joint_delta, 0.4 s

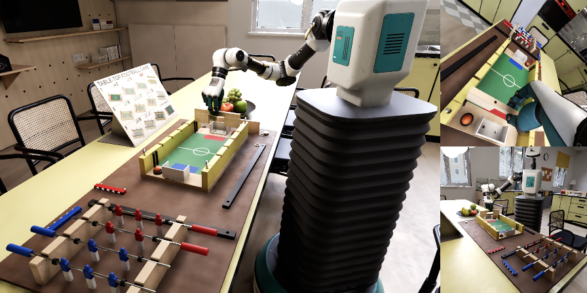R joints 4 48 122 67 -82 -25, 407 -301 888, -3 -5 -100, 62 78 -6, 8, tips 15 33 125, 23 54 125, 7 56 125, -10 43 56, -22 42 51. Torso joints 335. Base. Camera 636 799 1286, -19 -87 -45, -98 22 0

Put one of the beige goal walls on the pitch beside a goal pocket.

R499495496496500495492t502512496i498491496m500496498r500500500l501500500 B500500500
